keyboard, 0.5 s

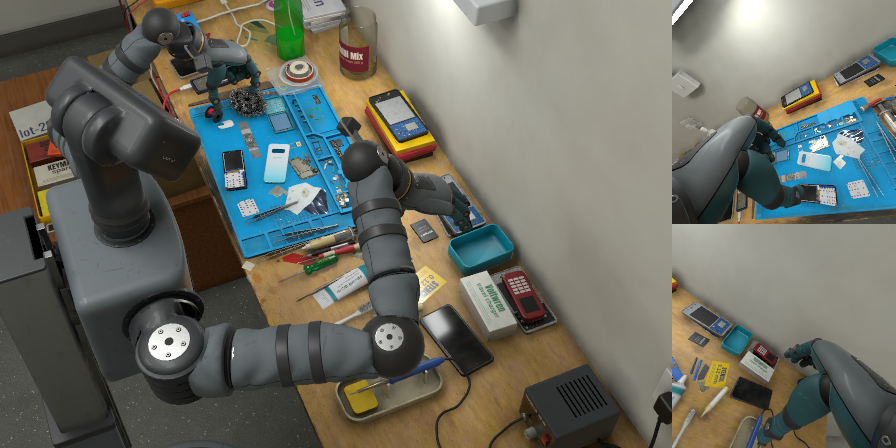R 116 1068 906, 0 100 0, 92 0 38, 96, tips 15 -12 123, 21 106 124, 4 106 125, -13 107 122, -28 104 102. L -201 1115 1266, 5 100 -2, -82 3 -58, 40, tips 15 -8 124, 16 -83 125, 6 -44 74, -10 -40 66, -22 -40 60. Camera 2121, -1 76 65, 100 1 0

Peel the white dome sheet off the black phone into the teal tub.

R> d12 r15 s49 L> a8 f60 w3 k2 q18 l4 x24 thumb 0 -12 0 index 0 10 0
